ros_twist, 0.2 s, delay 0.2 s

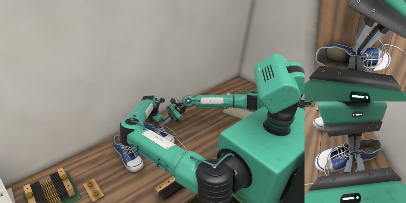R 709 -40 76, 25 76 -59, 97 -14 22, 11. L 715 -7 69, 0 -25 -97, -100 0 0, 2. Base. Camera -200 650 1073, 67 -46 -59, -58 -81 -3

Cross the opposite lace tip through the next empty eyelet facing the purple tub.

right_twist: {linear: {x: 0.002, y: -0.044, z: 0.018}, angular: {x: 0.02, y: 0.01, z: 0.07}}
right_gripper: {position: 0.012}
left_twist: {linear: {x: 0.000, y: 0.013, z: 0.000}, angular: {x: 0.25, y: 0.00, z: -0.01}}
left_gripper: {position: 0.000}
cmd_vel: {linear: {x: 0.000, y: 0.000}, angular: {z: 0.00}}
